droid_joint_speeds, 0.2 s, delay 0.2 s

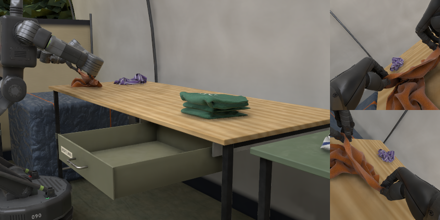R joints 66 14 -73 113 22 -91 65, 455 66 864, 16 4 -99, 94 31 16, 0, tips 15 38 125, 21 52 126, 4 53 126, -13 47 122, -28 48 110. L joints 89 84 -115 136 -26 -44 106, 453 265 890, 61 -13 -78, -76 16 -63, 0, tips 16 -36 125, 21 -50 126, 4 -50 127, -13 -47 122, -27 -49 109. Torso joints 232. Base. Camera -415 -2104 1062, 53 83 -18, 84 -54 0

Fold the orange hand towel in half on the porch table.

[0.09, 0.06, 0.09, 0.11, -0.06, 0.01, -0.04, 1.00, 0.000, 0.000, 0.000, 0.000, 0.000, 0.000, 0.000, 0.000, 0.000, 0.000, 0.000, 0.000, 0.000, 0.000, 0.000, 0.27, -0.02, 0.16, -0.01, 0.79, 0.09, -0.52, 1.00, 0.000, 0.000, 0.000, 0.000, 0.000, 0.000, 0.000, 0.000, 0.000, 0.000, 0.000, 0.000, 0.000, 0.000, 0.000, 0.001, 0.000, 0.000, 0.00]
